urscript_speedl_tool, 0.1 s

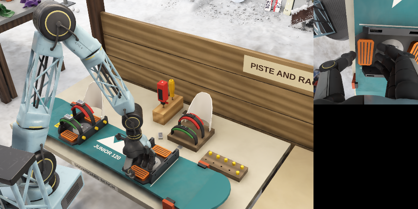R -148 1146 1151, 0 100 -1, 62 1 79, 54, tips 0 -40 176, 30 38 178, 0 38 178, -30 39 178. Base. Camera 1239, -4 58 81, 100 6 0

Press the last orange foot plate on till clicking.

speedl(in_tool([0.002, -0.001, -0.020, 0.00, 0.00, 0.00]), a=5)
rq_move(181)
set_thumb([0.000, 0.040, 0.000])
set_index([0.000, -0.038, 0.000])
set_middle([0.000, -0.039, 0.000])
set_ring([0.000, -0.037, 0.002])
set_base([0.000, 0.000, 0.00])
